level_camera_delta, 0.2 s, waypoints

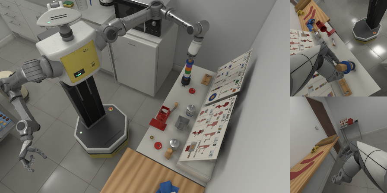R -618 1119 333, 73 49 -47, -51 -7 -86, 48, tips 11 7 134, 16 95 136, 7 47 80, -11 44 71. L 323 966 1042, 22 91 35, 45 -41 79, 14, tips 15 -30 134, 18 -70 136, 7 -49 68, -11 -47 60. Base. Camera 2064, -1 81 58, 100 1 0

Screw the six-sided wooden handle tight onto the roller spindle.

R500500500500500500500t500500500i500500500m500500500r500500500 L499500502502561500486t501479493i503522493m500500500r500501500 B500500500
